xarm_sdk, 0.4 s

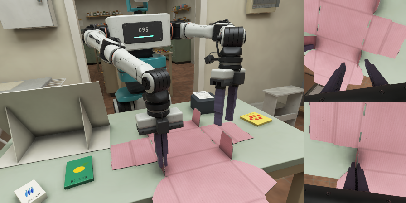R 650 -112 841, 5 0 -100, 7 100 0, 2. L 635 119 931, 12 -12 -99, -35 92 -15, 60. Base. Camera 1078 -257 1230, -89 26 -38, 31 95 -7
right.set_servo_cartesian([650.3, -112.3, 841.4, 179.9, 3.0, 176.0])
right.set_gripper_position(16)
left.set_servo_cartesian([635.0, 118.8, 931.3, -171.2, 3.8, -158.6])
left.set_gripper_position(398)
base.move(0.0, 0.0, 0.0)

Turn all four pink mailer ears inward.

right.set_servo_cartesian([647.9, -112.2, 844.7, 180.0, 7.7, 176.0])
right.set_gripper_position(0)
left.set_servo_cartesian([626.7, 120.8, 933.5, -171.8, 2.9, -154.3])
left.set_gripper_position(634)
base.move(-0.2, 0.0, 0.0)
